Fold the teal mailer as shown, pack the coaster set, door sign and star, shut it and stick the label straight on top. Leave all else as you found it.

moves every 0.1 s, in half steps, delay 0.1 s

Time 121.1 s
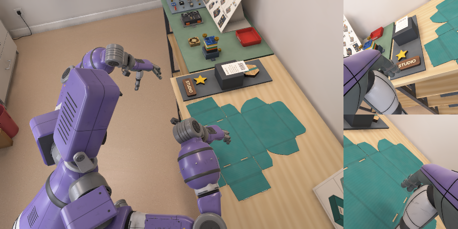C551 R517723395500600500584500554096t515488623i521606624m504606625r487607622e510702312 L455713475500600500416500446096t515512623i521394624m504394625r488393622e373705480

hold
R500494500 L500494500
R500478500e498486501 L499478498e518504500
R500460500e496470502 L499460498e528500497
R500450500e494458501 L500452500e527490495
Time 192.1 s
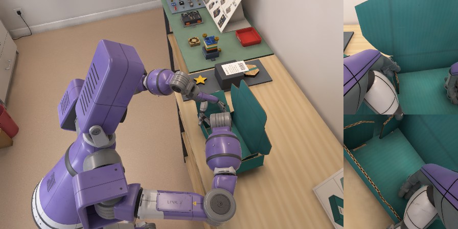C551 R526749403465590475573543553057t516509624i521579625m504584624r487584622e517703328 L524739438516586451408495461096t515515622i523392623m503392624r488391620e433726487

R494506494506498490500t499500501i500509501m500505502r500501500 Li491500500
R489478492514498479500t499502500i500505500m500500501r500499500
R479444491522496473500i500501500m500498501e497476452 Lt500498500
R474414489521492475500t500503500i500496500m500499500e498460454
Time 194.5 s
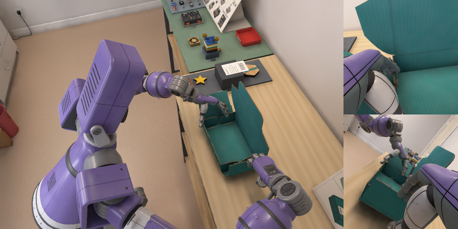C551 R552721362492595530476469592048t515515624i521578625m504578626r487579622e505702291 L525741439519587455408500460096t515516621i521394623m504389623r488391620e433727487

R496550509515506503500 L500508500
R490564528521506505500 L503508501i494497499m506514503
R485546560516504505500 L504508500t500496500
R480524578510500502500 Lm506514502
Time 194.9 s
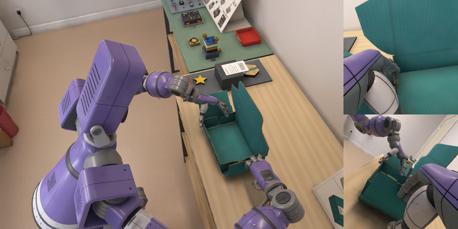C551 R550730367491591540480459589048t515515624i521578625m504578626r487579622e502707289 L525741439519588456409500460096t515515621i521394624m504390624r488391620e433727487

R484512568 Li494495498
R486510550e508504516 Lt500498501
R490512541 Li493493497m506513502
R490514541 Lt501499501
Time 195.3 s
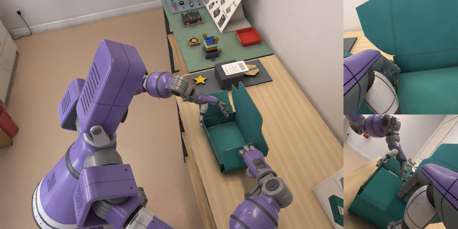C551 R547732379491590543480456588048t515515624i521578625m504578625r487579622e504711293 L525741439520588456409500460096t515513621i521395624m504391624r488391620e433727487

R489516540i501500500 Li493492496
R493516538 Li493492496
R503518539 Li493492495
R509518534m500501500 Li493491495m506514502
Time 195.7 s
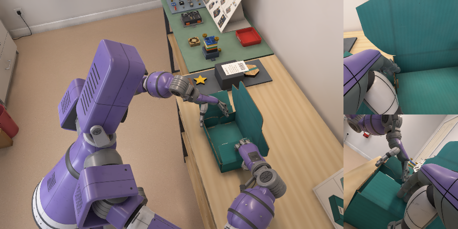C551 R545735389491590543480456588047t515515624i521578625m504577625r487579622e506713297 L525741439520588456408500460096t515514622i521393624m504390624r488391620e433727487

Li493492495
Ri499500500m500502500 Lt501499500i492491494
Lt501500500i492490493m506514502
Li492490493
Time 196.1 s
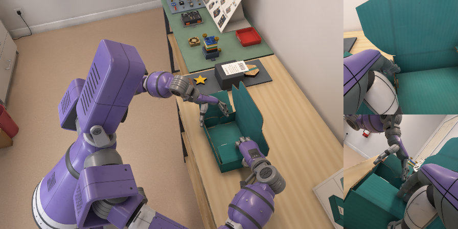C551 R546737392491590543480456588048t515515624i521578625m504578625r487579622e507714301 L525741439519588456408500460096t515514622i522394624m504391624r488391620e433727487

R501502502m500501501 Li492489492
Li492488491
R500504504488502499500 Li492486491
R498508508475502495500t500501500i500499500m500500501r500498500 Li492486492m506515502
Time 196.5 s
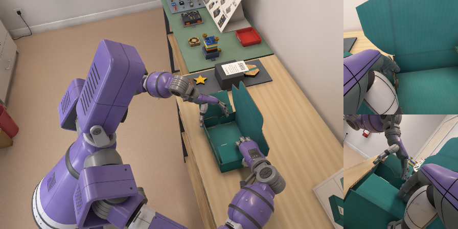C551 R546737392491590542480457588048t515515624i521578625m504578625r487579622e507714301 L525741439519588456408500460096t515515622i522393621m504390624r488391620e433727487

R497512511464502492500t500502500r500497500
R498516508461500491500t500508499i500496499m500498499r500495500 L503508501i491487494
R498522505462500493500t501516497i500491499m500495499e520464525 Li491487494m506517503
R499530503462500493500t502526494i500486498m500492499r500496500e517472527
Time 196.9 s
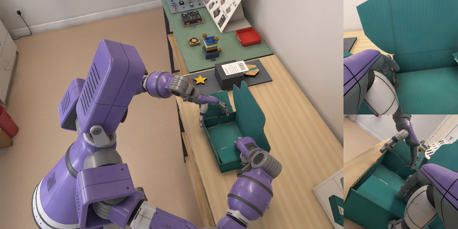C551 R546740393496598519479481596042t515519624i521575625m504578625r487575622e510709304 L525741439519588456408500460096t515515621i522391621m504389623r488391620e433727487

R501534502469500494500t503528492i500485497m500491498e510488524 Li490490496m506518503
R499540503482500496500t502521494i500489497e507500517 Li490491496
R501542502493500499500t502519495i500486497m500493499r500495500 Lt500499501i490494497m507519503
R500540500t501513497m500495500r500494500 Lm507519502
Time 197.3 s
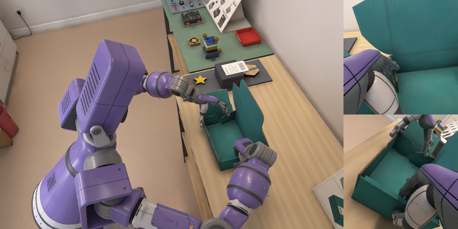C551 R546746391500600501479500598017t516535620i521565623m504569623r488572622e513705308 L525741439520588456408500460096t516514622i522389622m503390624r488391620e433727487

R501532497t501514496i499489498m500496500
R502528495t501517494i499487497m500495499r500496500 Li489495497
R502526492t502521492m500494499r500495498 Li489496497m507516502
R503524489r500494498 Lm507515502
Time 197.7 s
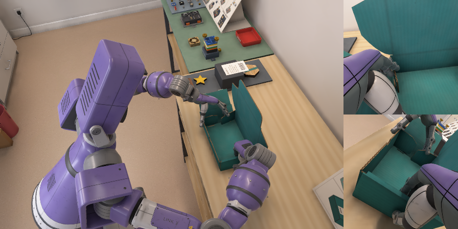C551 R546748392500600501479499598016t515534622i521565624m504566623r487567622e512706308 L525741439519588456408500460096t516515622i522389622m503392624r488391620e433727487

R503524489 Li489497497
R502522487 Lm508514502
R504522486 Lt499498500i489497497
R505520484 Lt499497500i488497496
